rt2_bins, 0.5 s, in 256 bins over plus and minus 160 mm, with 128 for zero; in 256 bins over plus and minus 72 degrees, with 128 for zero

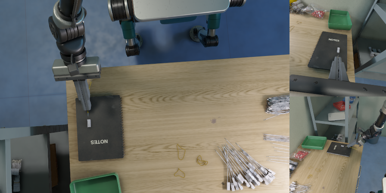R 569 -364 32, 71 -3 -71, -5 -100 0, 0. Camera 637 -187 918, -8 1 -100, 12 99 0

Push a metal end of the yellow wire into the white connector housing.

0 128 128 128 128 128 128 247
